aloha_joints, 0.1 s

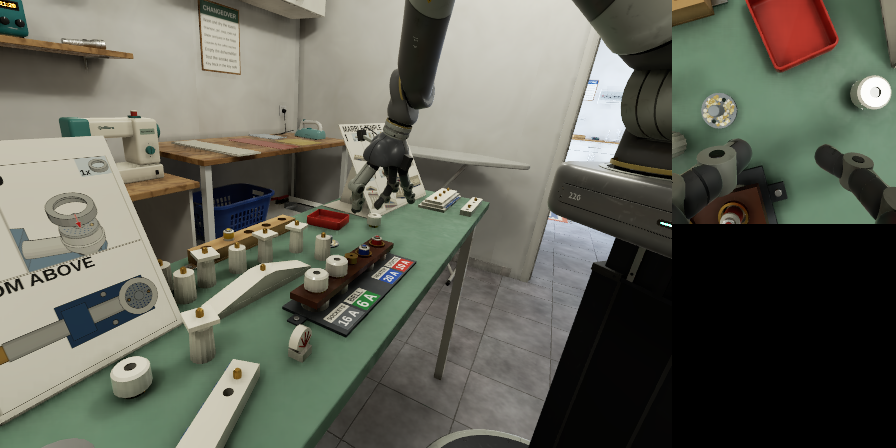R joints 4 52 -67 127 74 52 14, 312 -429 103, 15 -24 -96, -91 -41 -4, 52, tips 0 -39 176, 30 125 157, 0 36 178, -30 125 157. Torso joints 840. Base. Camera 637 325 340, -29 -89 -34, -96 28 7
[0.073, 0.910, -1.161, 2.214, 1.283, 0.900, 0.248, 0.34, 0.000, -0.039, 0.176, 0.030, 0.125, 0.157, 0.000, 0.036, 0.178, -0.030, 0.125, 0.157, 0.840, 0.000, 0.000, 0.000]

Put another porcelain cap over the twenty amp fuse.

[0.231, 0.957, -1.140, 2.053, 1.063, 0.991, 0.251, 0.34, 0.000, -0.039, 0.176, 0.030, 0.125, 0.157, 0.000, 0.037, 0.178, -0.030, 0.125, 0.157, 0.839, 0.000, 0.000, 0.000]
